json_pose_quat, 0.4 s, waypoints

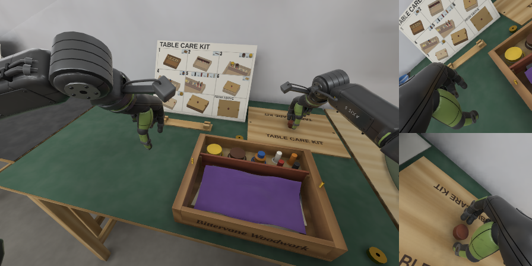R 721 -212 33, 0 -1 -100, 100 -1 0, 44, tips 15 18 124, 24 76 125, 6 76 125, -10 40 66, -21 39 60. L 396 200 147, 0 0 -100, -100 1 0, 30, tips 15 -16 125, 15 -78 125, 6 -44 74, -10 -40 66, -22 -39 60. Base. Camera 106 20 415, 76 18 -63, 22 -97 0
{"right": {"position": [0.721, -0.212, 0.033], "rotation": [0.003, 0.712, 0.702, -0.004], "gripper": 0.044, "thumb": [0.015, 0.018, 0.124], "index": [0.024, 0.076, 0.125], "middle": [0.006, 0.076, 0.125], "ring": [-0.010, 0.040, 0.066], "little": [-0.021, 0.039, 0.060]}, "left": {"position": [0.396, 0.200, 0.147], "rotation": [0.000, -0.702, 0.712, 0.000], "gripper": 0.030, "thumb": [0.015, -0.016, 0.125], "index": [0.015, -0.078, 0.125], "middle": [0.006, -0.044, 0.074], "ring": [-0.010, -0.040, 0.066], "little": [-0.022, -0.039, 0.060]}, "base": [0.000, 0.000, 0.000]}

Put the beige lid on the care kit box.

{"right": {"position": [0.721, -0.212, 0.027], "rotation": [0.005, 0.709, 0.705, -0.004], "thumb": [0.015, 0.017, 0.125], "middle": [0.006, 0.076, 0.126]}, "left": {"rotation": [0.004, -0.702, 0.712, -0.001], "thumb": [0.015, -0.016, 0.124], "index": [0.015, -0.077, 0.125], "middle": [0.007, -0.044, 0.073], "ring": [-0.010, -0.041, 0.066], "little": [-0.021, -0.040, 0.060]}, "base": [-0.001, 0.001, 0.000]}
